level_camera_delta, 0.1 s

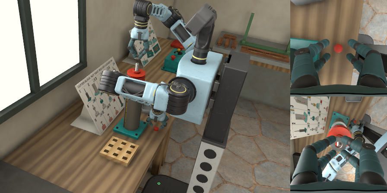R 21 509 1187, 0 100 0, 100 0 -5, 10, tips 19 -13 130, 19 13 130, -19 12 130, -19 -13 130. L 167 901 1170, 12 91 40, 96 0 -28, 39, tips 19 27 131, 19 -27 131, -19 -28 131, -19 27 131. Base. Camera 954, 6 53 85, 99 -11 0

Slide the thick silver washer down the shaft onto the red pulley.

R500508478500497501490t499509496i500485493m500486494r500515493 L500500500500500500501t500501500i500500500m500500500r500501500 B500500500
